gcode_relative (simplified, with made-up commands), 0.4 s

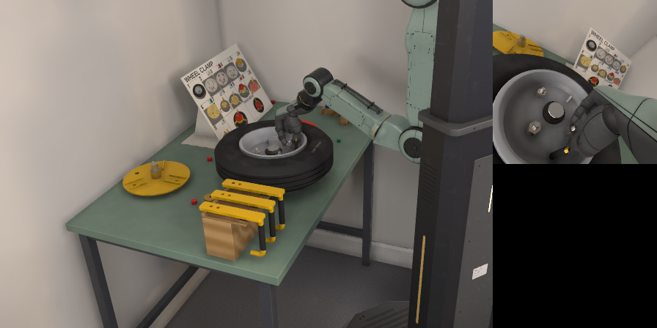R 479 166 847, 0 0 -100, 98 17 0, 10, tips 17 37 148, 24 78 149, 8 53 85, -14 49 75. Base. Camera -956 907 1647, 82 -33 -47, -42 -91 -8

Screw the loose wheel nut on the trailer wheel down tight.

G91 G1 X0.0 Y0.0 Z0.0 A0.0 B0.0 C0.0 S0.0
M100 (thumb) -4.0 11.4 -1.0
M100 (index) 4.6 -11.8 -1.1
